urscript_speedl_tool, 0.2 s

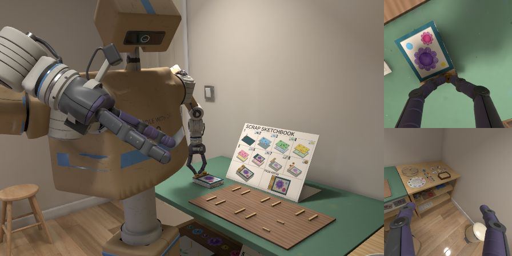R -43 116 446, 85 53 -6, 2 -13 -99, 126, tips 0 -74 146, 0 74 147. L 7 542 1573, 0 100 0, -95 0 -31, 6, tips 0 11 145, 0 -11 146. Base. Camera 597, -1 20 98, 100 3 0

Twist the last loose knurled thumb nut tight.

speedl(in_tool([-0.001, 0.001, 0.000, 0.00, 0.00, 0.00]), a=5) # right
rq_move(0) # right
set_thumb([0.000, 0.000, 0.000]) # right
set_index([0.000, 0.000, 0.000]) # right
speedl(in_tool([0.002, 0.001, 0.002, 0.00, 0.00, 2.06]), a=5) # left
rq_move(255) # left
set_thumb([0.000, -0.013, -0.008]) # left
set_index([0.000, 0.011, -0.008]) # left
set_base([0.000, 0.000, 0.00])
